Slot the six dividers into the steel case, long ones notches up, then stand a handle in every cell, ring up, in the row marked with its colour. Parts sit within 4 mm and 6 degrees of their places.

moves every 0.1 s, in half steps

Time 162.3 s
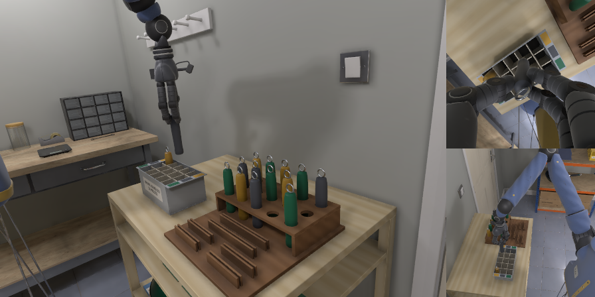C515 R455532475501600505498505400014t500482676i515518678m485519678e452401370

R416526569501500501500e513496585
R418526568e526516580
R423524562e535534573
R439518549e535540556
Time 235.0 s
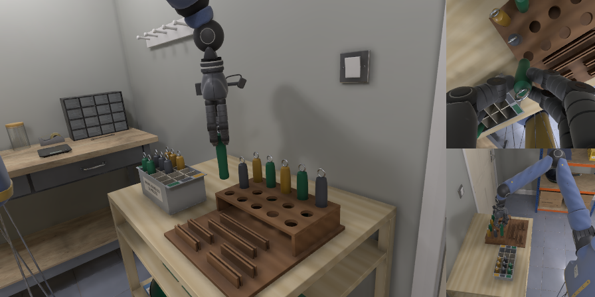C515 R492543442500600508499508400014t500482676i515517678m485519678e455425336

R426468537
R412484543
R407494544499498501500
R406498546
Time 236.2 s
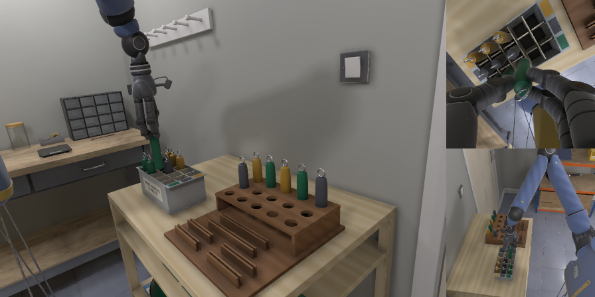C515 R439541469501600506502506400014t500482676i515517678m485519678e454405367

R473498510
R490498504
hold
R497496500
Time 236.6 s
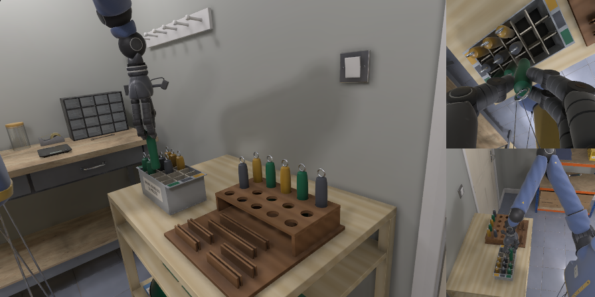C515 R436541470500600507502507400014t500482676i515517678m485519678e454404369

R497498500
R496510501499500501500
R497526500
R499536501
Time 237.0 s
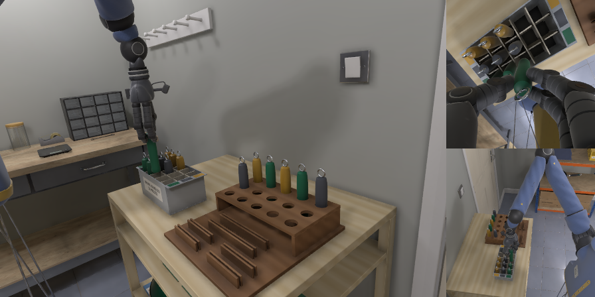C515 R436545470499600506502506400014t500482676i515517678m485519678e456405371

R499538499
R497544500500500500500
R494550500
R497560500e530542523
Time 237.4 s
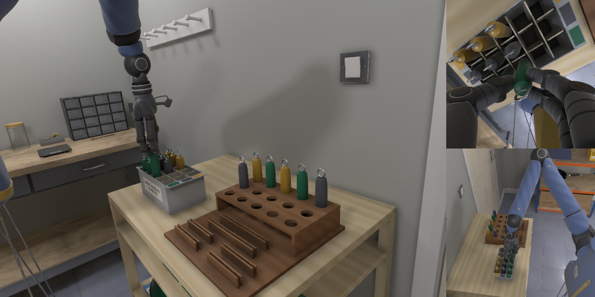C515 R436556470499600506502506400014t500482676i515517678m485519678e460410377

R497566500
R497560500
R497546500
R496532499
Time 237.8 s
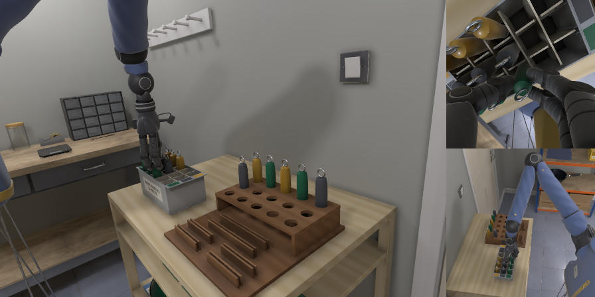C515 R436568470499600506502506400014t500482676i515517678m485519678e465417383

R496522499t500512496i500491497m500489497
Rt500504499i500497499m500496499
R497500500t500499500i500501500m500501500
Rt500498500i500502500m500502500
Rt500497500i500503500m500503500
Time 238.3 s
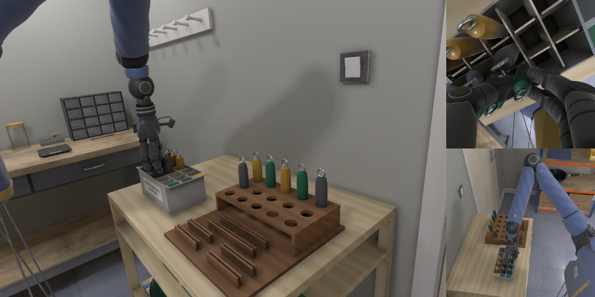C515 R436571470499600506502506400018t500480677i515519678m485521678e466419384

Rt500496500i500505500m500504500
Rm500504500
Rt500497500i500504500m500502500
Ri500502500
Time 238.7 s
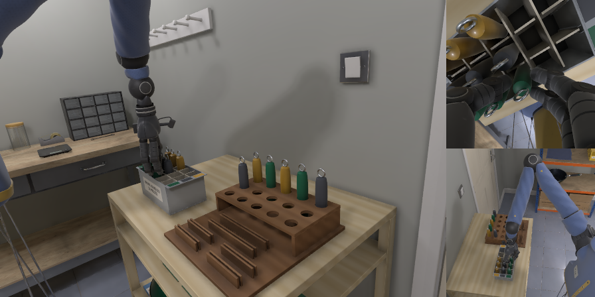C515 R436571470499600506502506400027t500475677i515524678m485525678e467419384

hold
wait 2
R497478500
R497454500t500499500i500501500m500501500
R494426500
